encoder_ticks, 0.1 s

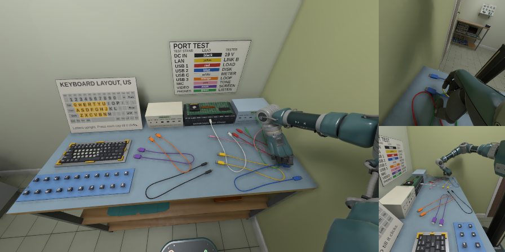R joints 103 60 -131 85 -83 104 32, 412 -459 52, -1 -40 -92, -100 5 -1, 14, tips 17 26 106, 18 68 108, 6 43 74, -10 40 66, -21 39 59. Torso joints 665. Base. Head -4 45. Camera 134 -11 568, 70 -5 -71, -7 -100 0
3224,2725,562,3017,1100,3234,2412,14,17,26,106,18,68,108,6,43,74,-10,40,66,-21,39,59,665,0,0,2048,2002,2560

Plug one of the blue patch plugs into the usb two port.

3218,2727,561,3016,1098,3230,2410,14,17,26,106,18,68,108,6,43,74,-10,40,66,-21,39,59,664,0,0,2048,2002,2560
